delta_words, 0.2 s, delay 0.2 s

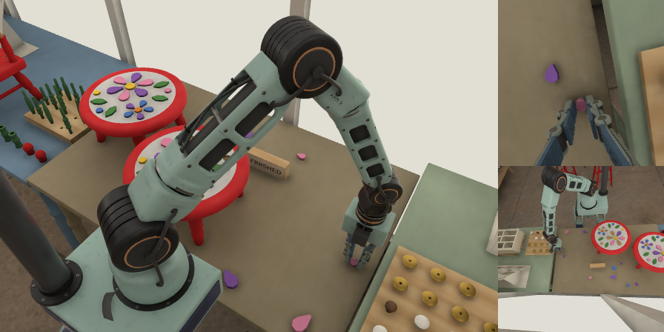R 253 888 524, 0 100 0, 85 0 -52, 19. Base. Camera 917, -1 73 69, 100 1 0

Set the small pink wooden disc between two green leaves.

R left 18 up 64 away 12 ccw 4 close 19 B500500500
